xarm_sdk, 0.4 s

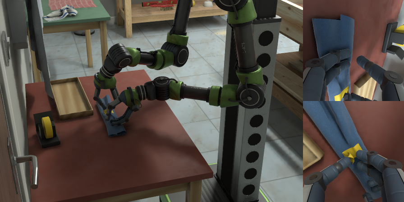R 495 -9 808, -3 1 -100, -92 39 3, 9, tips 0 -14 145, 12 13 146, -12 13 147. L 496 87 800, 71 0 -71, 71 0 71, 10, tips 0 14 146, 12 -13 147, -12 -13 147. Base. Camera 704 1566 1650, -22 -86 -46, -97 25 -1
right.set_servo_cartesian([494.7, -9.4, 808.4, 178.1, -0.2, -113.0])
right.set_gripper_position(63)
right.move_thumb(0.0, -13.8, 144.9)
right.move_index(11.5, 12.8, 146.1)
right.move_middle(-11.5, 12.7, 146.6)
left.set_servo_cartesian([495.8, 87.1, 799.6, 135.0, 0.1, 90.1])
left.set_gripper_position(67)
left.move_thumb(0.0, 14.3, 145.7)
left.move_index(11.5, -12.9, 146.7)
left.move_middle(-11.5, -12.7, 146.7)
base.move(0.0, 0.0, 0.0)

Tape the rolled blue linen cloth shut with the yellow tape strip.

right.set_servo_cartesian([494.4, -9.1, 788.6, 178.0, -0.1, -112.9])
right.set_gripper_position(74)
right.move_thumb(0.0, -14.8, 145.2)
right.move_index(11.5, 13.4, 146.3)
right.move_middle(-11.5, 13.3, 146.9)
left.set_servo_cartesian([495.6, 87.7, 795.4, 135.0, -0.1, 90.1])
left.set_gripper_position(124)
left.move_thumb(0.0, 14.7, 144.9)
left.move_index(11.5, -16.2, 147.9)
left.move_middle(-11.5, -26.2, 149.8)
base.move(-0.1, 0.0, 0.0)
